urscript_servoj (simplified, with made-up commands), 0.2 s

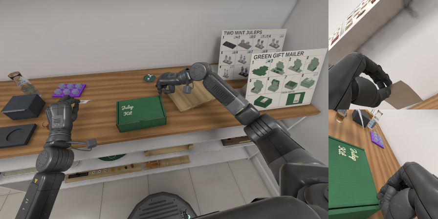R joints 50 33 -40 87 77 -58 -30, 566 -105 925, 16 26 -95, 50 81 30, 0, tips 21 44 80, 17 48 124, 6 43 74, -10 40 66, -22 39 60. L joints -2 27 -8 121 -42 -22 64, 515 252 984, 91 -2 -42, -42 1 -91, 0, tips 15 -40 124, 24 -51 125, 6 -54 125, -10 -41 59, -21 -41 53. Torso joints 298. Base. Head -12 48. Camera 86 -16 1385, 63 -14 -77, -21 -98 1
right: servoj([0.8732, 0.5770, -0.7007, 1.5169, 1.3526, -1.0202, -0.5152])
right: rq_move(255)
right: set_thumb([0.021, 0.044, 0.080])
right: set_index([0.017, 0.048, 0.124])
right: set_middle([0.006, 0.043, 0.074])
right: set_ring([-0.010, 0.040, 0.066])
right: set_little([-0.022, 0.039, 0.060])
left: servoj([-0.0288, 0.4685, -0.1451, 2.1143, -0.7329, -0.3757, 1.1176])
left: rq_move(255)
left: set_thumb([0.015, -0.040, 0.124])
left: set_index([0.024, -0.051, 0.125])
left: set_middle([0.006, -0.054, 0.125])
left: set_ring([-0.010, -0.041, 0.059])
left: set_little([-0.021, -0.041, 0.053])
set_torso([0.298])
set_base([0.000, 0.000, 0.0000])
set_head([-0.2073, 0.8385])

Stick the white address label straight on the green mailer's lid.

right: servoj([0.8722, 0.5768, -0.7005, 1.5161, 1.3534, -1.0194, -0.5166])
right: set_thumb([0.021, 0.044, 0.081])
right: set_middle([0.006, 0.043, 0.075])
left: servoj([0.0031, 0.3271, -0.2719, 2.1348, -0.8443, -0.4551, 1.0414])
left: set_thumb([0.016, -0.045, 0.122])
left: set_index([0.023, -0.049, 0.124])
left: set_middle([0.006, -0.053, 0.124])
left: set_ring([-0.010, -0.041, 0.060])
left: set_little([-0.021, -0.041, 0.054])
